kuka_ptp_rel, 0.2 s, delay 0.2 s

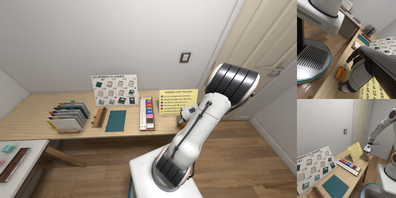R joints 64 25 115 -131 -85 50, 281 -296 56, 0 0 -100, 25 97 0, 60, tips 21 11 176, 22 122 177, 9 62 106, -14 57 94, -30 55 84. Torso joints 475. Base. Camera 15 125 782, 64 -25 -73, -37 -93 0

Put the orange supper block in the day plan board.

PTP_REL {A1 0.19, A2 1.31, A3 0.14, A4 -0.15, A5 1.39, A6 -1.17}
GRIP(49.1)
SET_thumb({thumb_x -0.2, thumb_y 8.9, thumb_z 0.0})
SET_index({index_x -1.0, index_y -10.2, index_z 0.0})
